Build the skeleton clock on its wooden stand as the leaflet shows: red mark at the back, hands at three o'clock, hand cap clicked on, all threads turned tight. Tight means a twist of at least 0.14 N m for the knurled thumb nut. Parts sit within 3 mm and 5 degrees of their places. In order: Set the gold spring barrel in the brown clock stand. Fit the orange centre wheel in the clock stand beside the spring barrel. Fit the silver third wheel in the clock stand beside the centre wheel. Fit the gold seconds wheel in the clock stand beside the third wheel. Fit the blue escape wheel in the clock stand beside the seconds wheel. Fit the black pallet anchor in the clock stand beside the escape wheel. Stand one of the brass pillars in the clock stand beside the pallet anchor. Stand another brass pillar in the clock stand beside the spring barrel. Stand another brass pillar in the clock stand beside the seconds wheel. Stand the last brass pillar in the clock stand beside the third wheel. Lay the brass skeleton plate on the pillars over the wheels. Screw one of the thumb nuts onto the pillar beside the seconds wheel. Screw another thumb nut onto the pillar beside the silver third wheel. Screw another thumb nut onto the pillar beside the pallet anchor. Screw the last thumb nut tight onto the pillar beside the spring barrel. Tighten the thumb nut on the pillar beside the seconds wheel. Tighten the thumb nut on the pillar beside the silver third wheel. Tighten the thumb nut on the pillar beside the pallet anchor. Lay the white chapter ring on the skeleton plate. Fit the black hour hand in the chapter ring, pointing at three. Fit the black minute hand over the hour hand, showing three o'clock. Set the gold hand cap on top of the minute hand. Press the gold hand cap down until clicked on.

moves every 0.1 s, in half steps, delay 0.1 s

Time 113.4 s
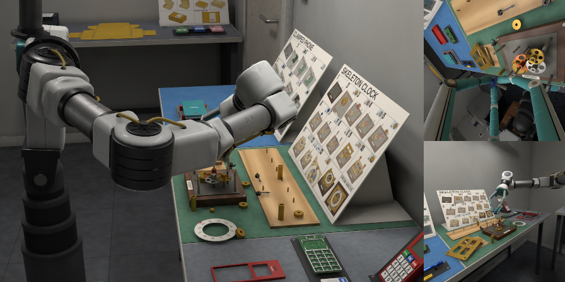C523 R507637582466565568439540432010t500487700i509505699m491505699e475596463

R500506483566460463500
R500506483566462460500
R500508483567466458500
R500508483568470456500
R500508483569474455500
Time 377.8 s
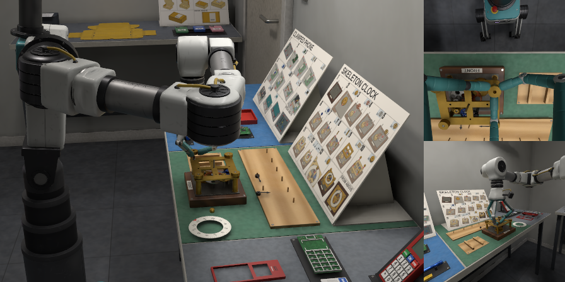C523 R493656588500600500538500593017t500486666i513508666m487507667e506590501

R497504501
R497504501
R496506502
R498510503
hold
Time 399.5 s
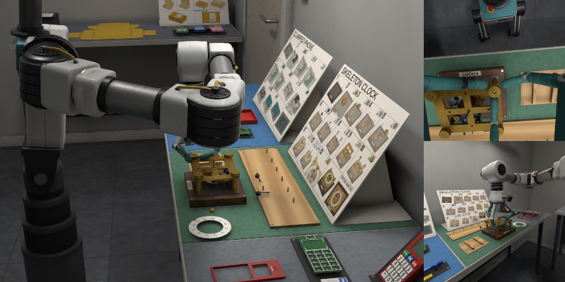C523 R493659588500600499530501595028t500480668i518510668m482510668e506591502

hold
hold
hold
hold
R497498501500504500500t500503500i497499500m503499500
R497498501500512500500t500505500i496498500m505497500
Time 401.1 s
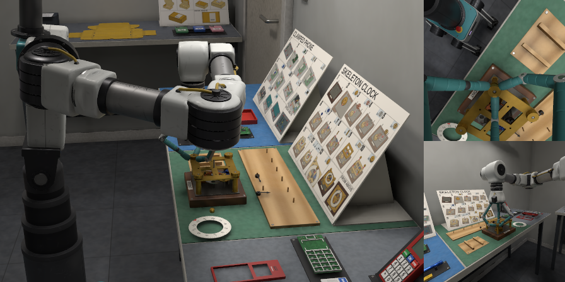C523 R493659588500600499600500505017t500486667i513507667m487508667e506593502

R497496501501662498500
R497496501499660497500i493496496
R497496501500660500500e496504492
R496496502500662500500
R497496501500662500500
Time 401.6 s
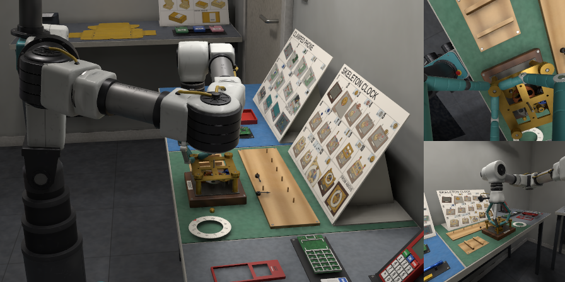C523 R493659588500600500552500415017t500486667i513507667m488508667e506594502

R497496501500662500500
R497496501498662499500
R496496502498662499500e498504496
R496496502499662497500
R496496502499662497500
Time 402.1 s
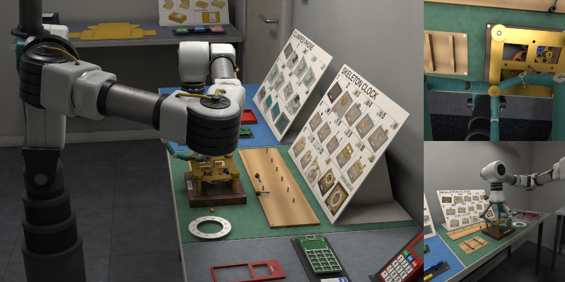C523 R493659588499600500450499414017t500485667i513507667m488508667e506596502

R496496502499662497500
R497496501500660500500
R496496502500660500500e498506496
R497496501500662500500
R496496502498662499500
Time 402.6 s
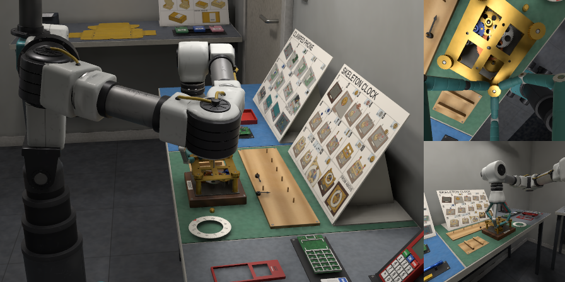C523 R493659588500600500400500502017t500485667i513507667m488508667e505597502

R496496502498662499500
R496496502499662497500
R497496501499654497500
R497496501500614500500
R497496501500568500500
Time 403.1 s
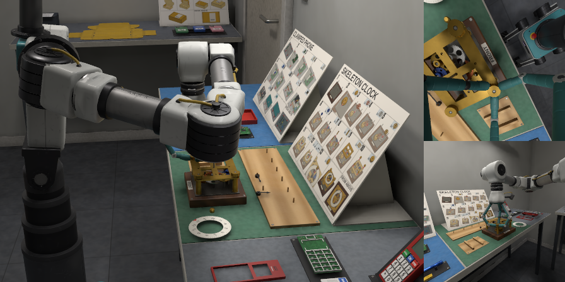C523 R493659588500600500453501588017t500485667i513507667m487508667e505599502

Rt500505497i494499497m505495496
Rt500504498i495499498m504496497
hold
Ri496498498
R498496503500496500500t500503498i497498498m504497497
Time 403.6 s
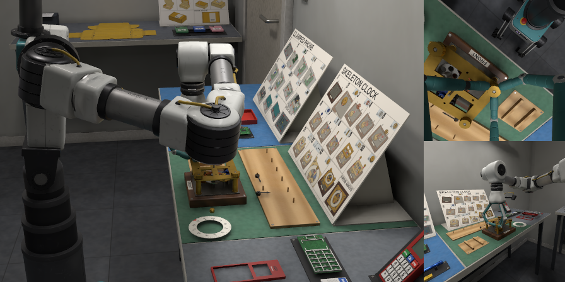C523 R493659588500600500472500596017t500485667i512508667m486507668e505600502

R498496503500480500500t500501499i499499499m501499499e499492494
R498496503500458500500t500499500i500501500m499500500
R499496502500418500500t500499500i501501500m499501500
R497498501500382500500t500498500i502501500m498501500
R497498501500356500500t500498500i502501500m498502500
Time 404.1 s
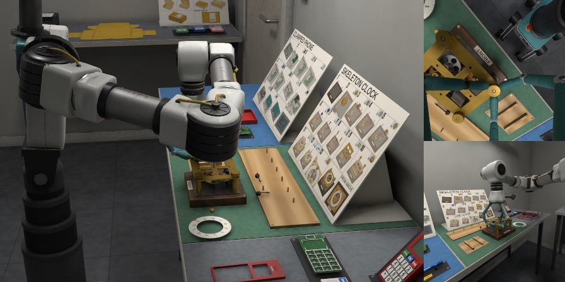C523 R493659588500600500440500580021t500483667i514509667m485508668e505599502

R497498501500344500500t500497500i503501500m497502500
R499498502500340500500i503501500e498486492
R499498502500338500500m499501500
R499498502500336500500
R496498502500336500500
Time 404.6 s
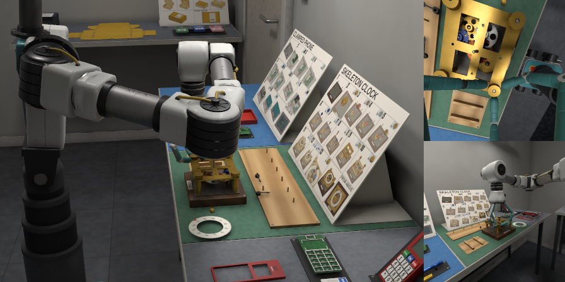C523 R493659588500600500401500488028t500480668i517510667m482510668e506596502

R496498502500336500500
R496498502500336500500
R499498502500336500500e497490493
R499498502500336500500
R499498502500338500500
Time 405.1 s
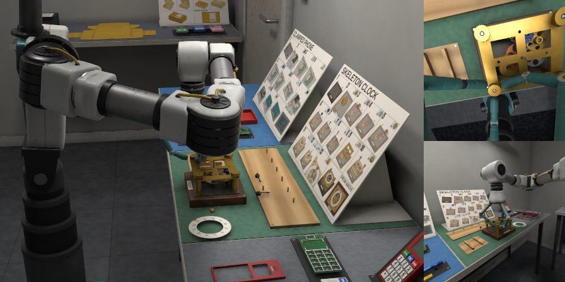C523 R493659589500600500465500407028t500480668i517510667m482510668e506595502

R497498501500338500500
R497498501500338500500
R497498501500336500500
R497498501500336500500e498490496
R498498503499336502500
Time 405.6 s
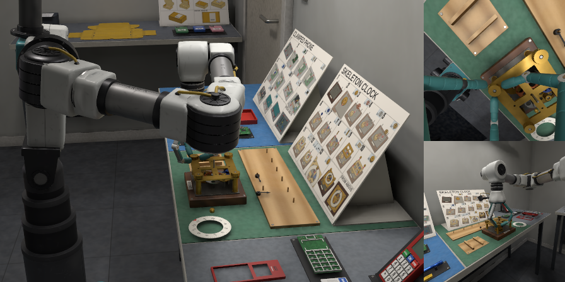C523 R493659588500600500566500425028t500480668i517510667m482510668e506594502

R498498503499336502500
R498496503499336502500
R497498501500336500500
R497498501500336500500e497492491
R497498501500338500500
